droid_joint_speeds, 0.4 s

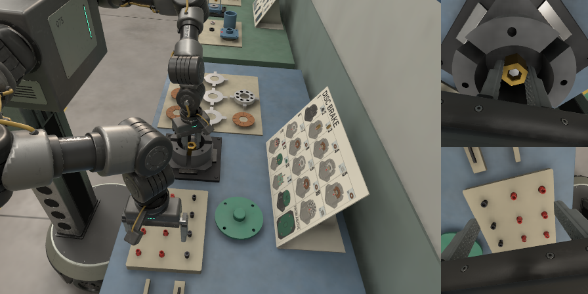R joints 113 60 -128 113 -69 4 47, 446 -435 116, 0 0 -100, -100 -5 0, 110. L joints 95 -13 -116 82 -64 9 129, 466 -65 52, 0 0 -100, -84 -54 0, 32. Torso joints 785. Base. Camera 583 -790 769, -2 72 -70, 99 9 6

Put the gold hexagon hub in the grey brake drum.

[0.00, 0.00, 0.00, 0.00, 0.00, 0.00, 0.00, 0.00, -0.01, 0.00, 0.00, -0.01, 0.00, 0.00, -0.01, 0.62, 0.000, 0.000, 0.000, 0.000]
